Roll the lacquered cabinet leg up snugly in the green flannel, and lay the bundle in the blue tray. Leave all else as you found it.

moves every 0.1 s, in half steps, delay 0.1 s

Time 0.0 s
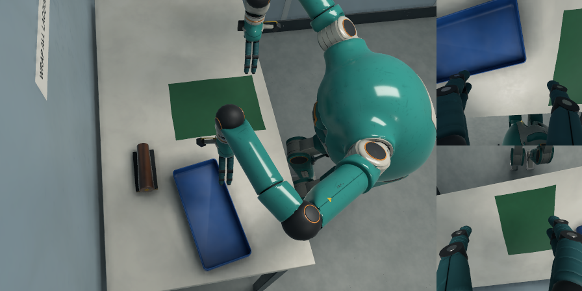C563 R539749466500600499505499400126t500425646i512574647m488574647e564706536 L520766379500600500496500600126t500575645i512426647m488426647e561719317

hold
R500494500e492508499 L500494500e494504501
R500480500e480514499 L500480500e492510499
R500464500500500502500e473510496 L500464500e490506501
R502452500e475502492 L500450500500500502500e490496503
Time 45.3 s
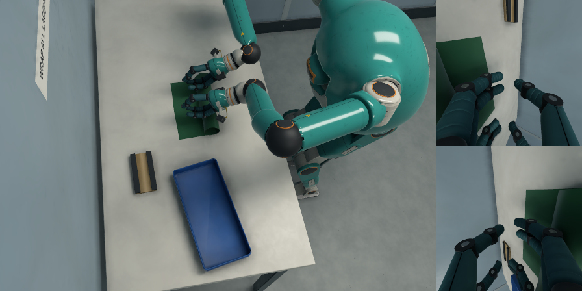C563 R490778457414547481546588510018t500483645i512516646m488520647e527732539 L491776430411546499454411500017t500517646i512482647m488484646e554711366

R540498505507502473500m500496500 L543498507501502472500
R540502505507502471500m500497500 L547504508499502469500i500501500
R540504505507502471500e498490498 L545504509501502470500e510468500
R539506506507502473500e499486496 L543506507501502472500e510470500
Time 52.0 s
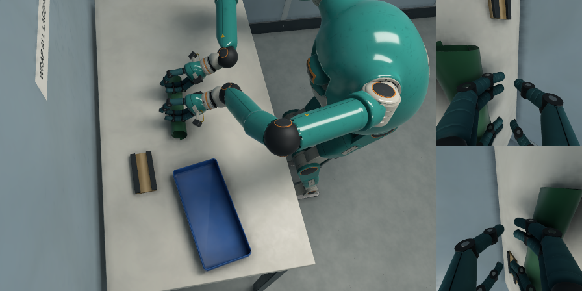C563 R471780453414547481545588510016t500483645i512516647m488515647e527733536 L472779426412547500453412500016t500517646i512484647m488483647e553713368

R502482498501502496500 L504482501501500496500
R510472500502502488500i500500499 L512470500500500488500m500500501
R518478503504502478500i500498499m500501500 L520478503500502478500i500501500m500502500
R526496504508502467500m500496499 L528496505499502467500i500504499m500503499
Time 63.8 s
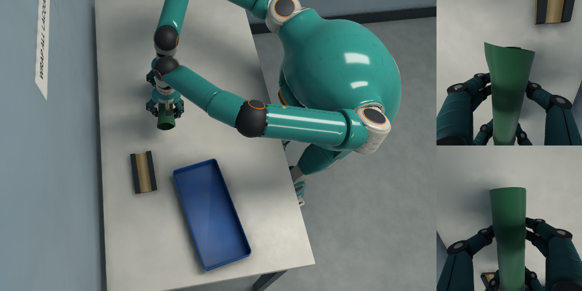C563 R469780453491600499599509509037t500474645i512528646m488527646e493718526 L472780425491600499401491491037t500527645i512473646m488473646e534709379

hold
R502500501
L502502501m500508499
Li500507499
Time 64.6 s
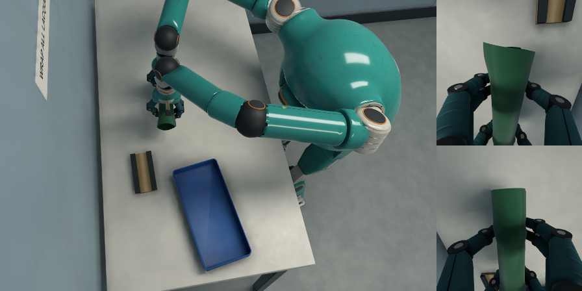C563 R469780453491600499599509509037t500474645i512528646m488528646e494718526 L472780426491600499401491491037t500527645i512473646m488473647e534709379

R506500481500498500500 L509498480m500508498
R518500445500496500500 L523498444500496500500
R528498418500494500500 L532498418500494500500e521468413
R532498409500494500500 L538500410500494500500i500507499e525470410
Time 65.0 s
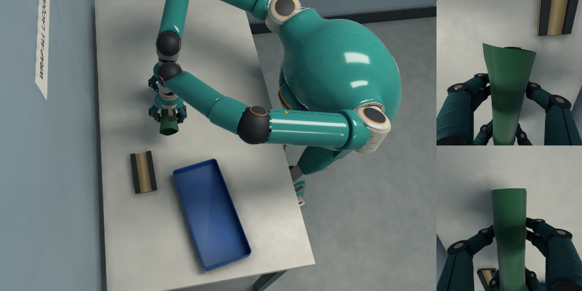C563 R472780445492600499599509511036t500474645i512528646m488527646e491719521 L475780418491600499401491489036t500527645i512474646m488474647e535707372

R531498411500494500500 L539500412500494500500e529476416
R530500415500494500500 L539502414501494498500e533478423
R530498413500494500500 L539498414501494498500e538478425
R530498413500494500500 L538498414500494500500t500491498e539486428
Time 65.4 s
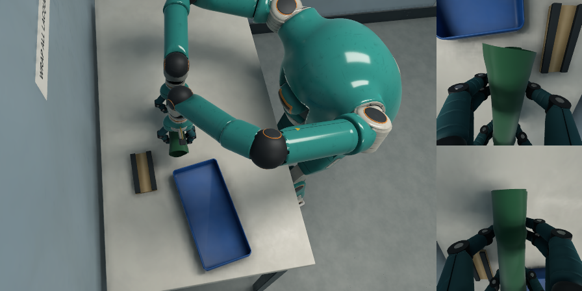C563 R479780426492600499598509516036t500474645i512528646m488527646e486721504 L483780399491600499402491484036t500527645i512474646m488474646e541701354

R530500413500494500500 L538498414500494500500i500506499m500507499
R530498413498494499500t500508498 L538498416499494497500t500492498m500506499
R530498413497494501500 L536498415499494497500
R530498413499492502500 L538500416500494500500i500505499
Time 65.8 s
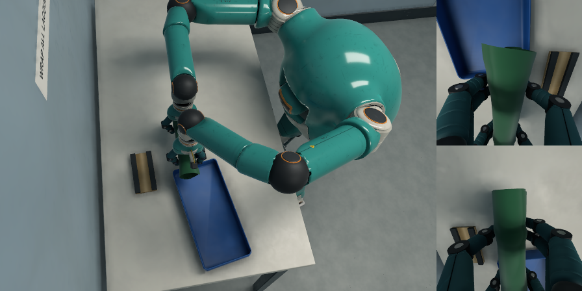C563 R485780409492600499598508520036t500475645i512528646m488527646e484723485 L490780382492600498402491480035t500526645i512474647m488474647e551698338

R530500413500492500500 L538500414500494500500t500493499
R531498411498494499500e521496413 L539500412500494500500m500505499
R530498413498494499500e526494417 L538500414498494499500
R530498413499494502500e533496412 L538498416498494499500t500494498
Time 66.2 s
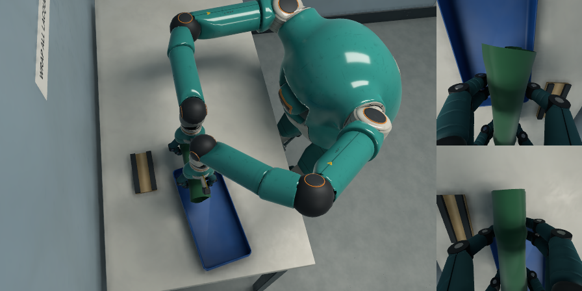C563 R493780387492600498596508525036t500475645i512528646m488527646e488723465 L500780361491600498404491475035t500527646i512474647m488474647e563698325

R530500415499494502500t500508498e538500414 L538498416500494500500i500504499m500504499e559498461
R530498413498494499500e545498415 L537498413500494500500t500496499i500503499e563500462
R530496413498494499500 L537498413500494500500e559502467
R530500413500494500500 L538502414499492497500t500495499i500504499
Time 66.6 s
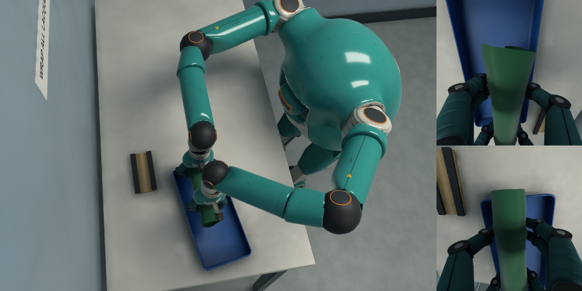C563 R499780368492600497595508530036t500475645i512528646m488527646e496722447 L507779342491600498405491470035t500527645i512474646m488474647e576697315

R524498432499494502500 L529498434498494499500m500505499
R512500468m500492499 L515500467t500494498
R500498496
hold
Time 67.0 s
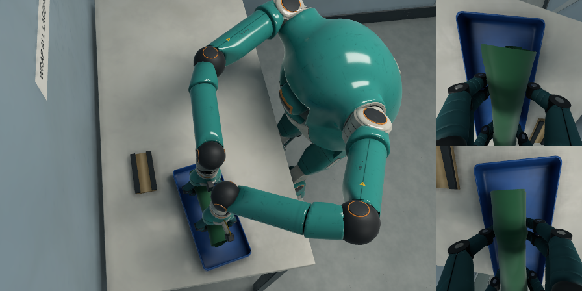C563 R504780356492600497594509533035t500475645i512528646m488527646e506722433 L513780331492600497406491467035t500526645i512474646m488474647e585699311

Ri500492499 Lt500493499i500505499
Rt500508498 Li500506499m500506499
hold
R498498499m500492498 L500498500t500493498
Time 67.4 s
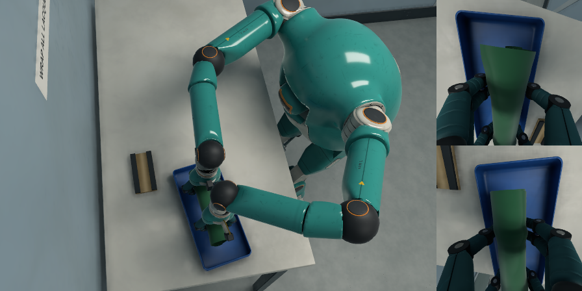C563 R503780357491600497594509533035t500475645i512527646m488527647e506722434 L512780331492600497406491467035t500526646i512474647m488474647e585699311

Lt500494498i500505499m500505499
R500498500 Lt500495499i500504499m500504499
Li500503499
Lm500503499
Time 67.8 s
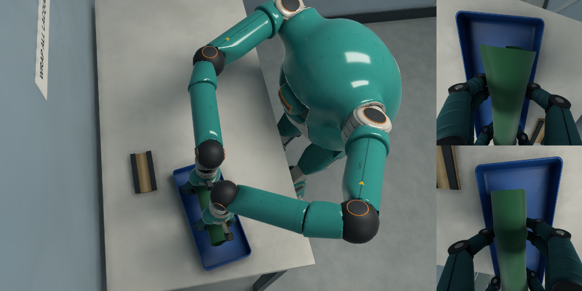C563 R503779357491600497594509533035t500475645i512527647m488527647e506722434 L512779331492600497406492467035t500526645i512474647m488474647e585698311

Rt500507499i500493499m500493499 Lt500495499
hold
hold
hold
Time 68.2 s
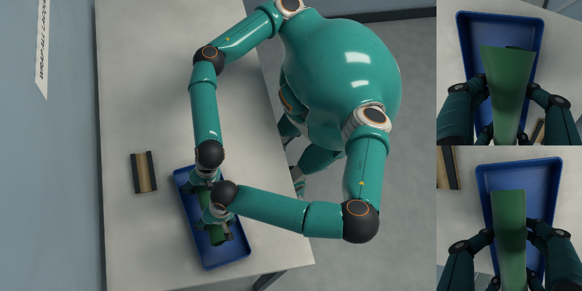C563 R503779357492600497594509533035t500475645i512527647m488527647e506722434 L512779331492600497406491467035t500526646i512474646m488474646e585698311

Rt500506499i500494499m500494499 Li500504499m500504499
Rt500504499i500495499m500495499
Rt500503499i500496499
R500502500i500497499m500496499 L500502500
R502520496t500502499 L503518497
R504538495 L504538495
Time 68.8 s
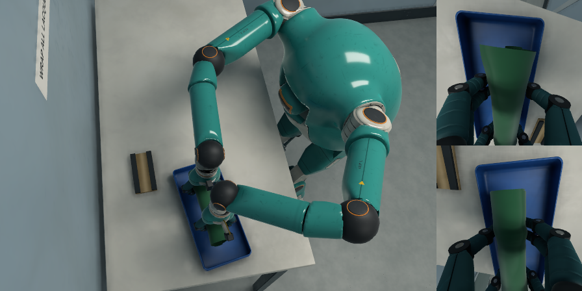C563 R503780357492600497594509533036t500474645i512527647m488527647e506722434 L512780331492600497406491467035t500526646i512474646m488474646e585699311

R505544494t500504499i500496499 L505546494
R506542496500502500500t500506499i500495499m500495499 L507542494t500494498
R512534499t500507499i500494499m500494499 L512534499
R514526504 L514524504
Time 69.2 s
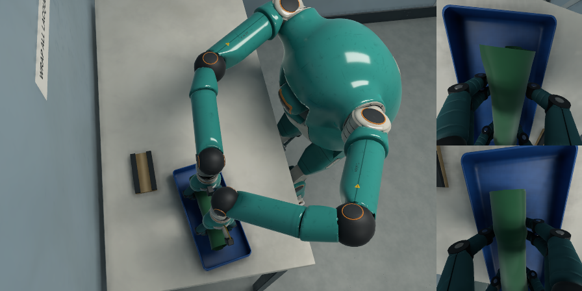C563 R504788356492600497594509532036t500474645i512527647m488527647e507728432 L513788330492600497406492467035t500526645i512474646m488474646e584702310

R511518505t500506499i500495499 L511516505t500494499i500505499m500505499
R507512503t500505499m500495499 L507514503
R504508500t500501499i500499499m500498499 Lt500498500i500501500m500501500
Rt500493500i500505500m500505500 L503502499t500506500i500494500m500494500
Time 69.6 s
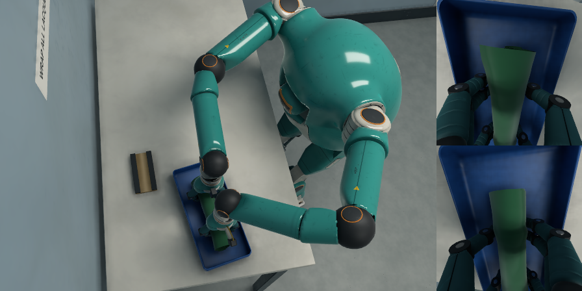C563 R507793356491600497594509532035t500475646i512527647m488527647e507730433 L516793330492600497406492467035t500526645i512474646m488474646e585704309

Rt500488500i500509500m500510500 L502500501t500511500i500490500m500490500
Rt500488500i500509500m500510500 Lt500511500i500490500m500489500
Rm500510500 Lt500508500m500490500
Rt500497500 Lt500503500i500497500m500492500
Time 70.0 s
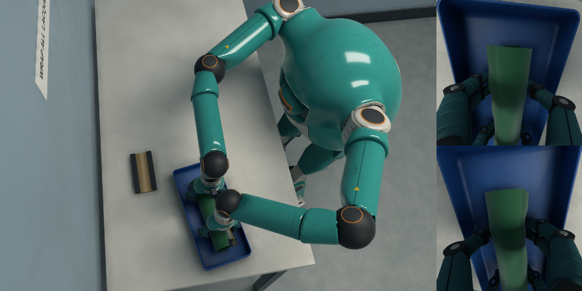C563 R507793356492600497594509532052t500465646i512534647m488533647e507730433 L516793330492600497406491467051t500535646i512466646m488468646e585704309

Rm500506500 Lm500493500
hold
Lm500495501
hold
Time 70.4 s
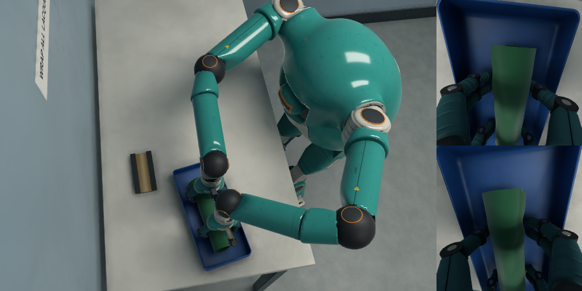C563 R507793356492600497594509532059t500462645i512537646m488538646e507730433 L516793330492600497406492467058t500538646i512463646m488462646e585704309

Lm500497501
hold
R500498500t500498500i500502500m500504500 L500500500t500502500i500498500m500495501
R502486501 L503488499
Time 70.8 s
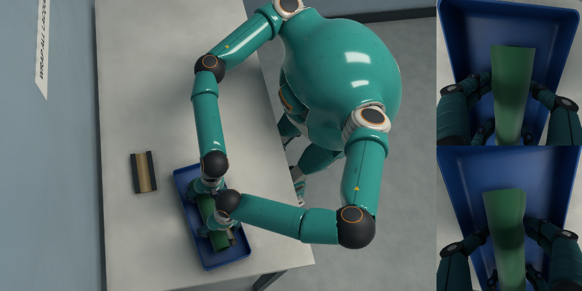C563 R507793356492600497594509532059t500462646i512537646m488538646e507730433 L516793330492600497406492467058t500538646i512463646m488462646e585704309

R502474501i500502500m500502500 L503476499i500498500e508486501
R502468501m500499500 L502468501m500501500e510482502
R504466502m500498500 L503464503m500503499e513482501
R504452502 L504452502
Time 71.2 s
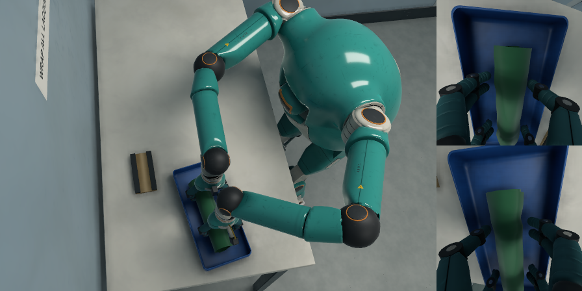C563 R507788356492600497594509532063t500460645i512538646m488541646e507728433 L517788330492600497406491467063t500540646i512462646m488458647e586701309

R505438502m500498500e500460500 L504440502
R505426502e503452499 L505428502m500501500
R505420502 L507420503
R507418503 L507418503
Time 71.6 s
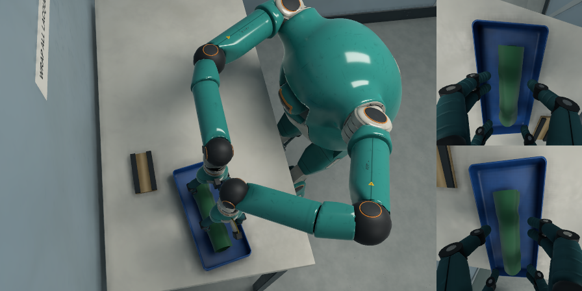C563 R508774357492600497594509532062t500460645i512539646m488539646e506720433 L518774331492600497406491467062t500540646i512461646m488461646e591697310

R507426503 L505424502502500501500
R504454500 L504454502
L502484501
R500500500
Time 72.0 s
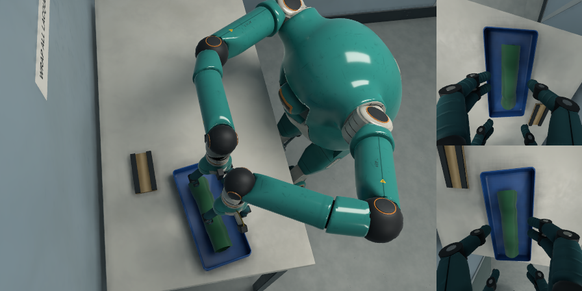C563 R510761357491600497594509532062t500460645i512539646m488539646e508712433 L519761331491600497406491467062t500540646i512461646m488461647e595693310

hold
hold
hold
hold
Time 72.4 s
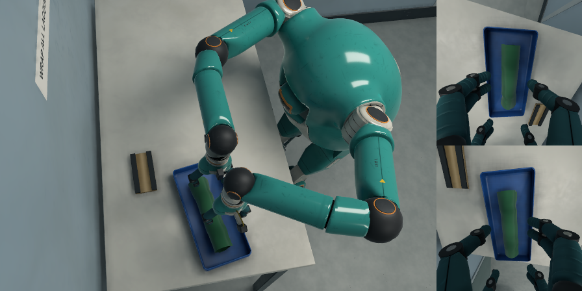C563 R510761357492600497594509532062t500460645i512539646m488539646e508712433 L519761331491600497406491467062t500540646i512461646m488461647e595693310

hold
hold
hold
hold
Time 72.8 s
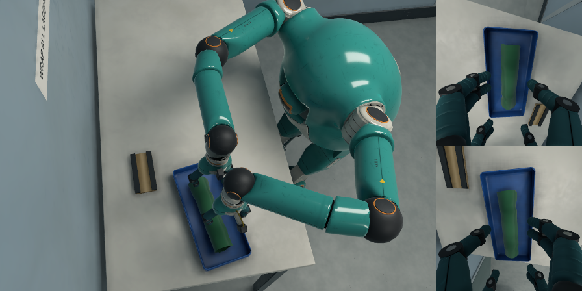C563 R510761357492600497594509532062t500460645i512539646m488539646e508712433 L519761331491600497406491467062t500540646i512461646m488461647e595693310

done
